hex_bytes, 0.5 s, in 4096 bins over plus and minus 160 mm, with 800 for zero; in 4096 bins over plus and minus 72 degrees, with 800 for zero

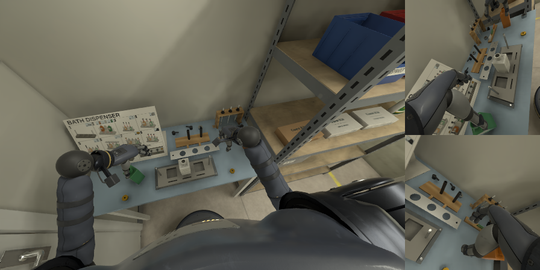R 110 561 349, -1 100 0, -22 0 98, 62, tips 15 9 125, 24 85 126, 7 85 126, -10 40 66, -21 39 59. L -267 530 224, 0 100 0, -52 0 -86, 96, tips 15 12 123, 21 -106 124, 4 -106 125, -13 -107 122, -28 -104 102. Base. Camera 740, 0 82 58, 100 0 0

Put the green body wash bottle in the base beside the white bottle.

41C8B17E57F47F7B935CC800800800800800800800800800800800800800800800800800800800800800000800800800800800800800800800800800800800800800800800800
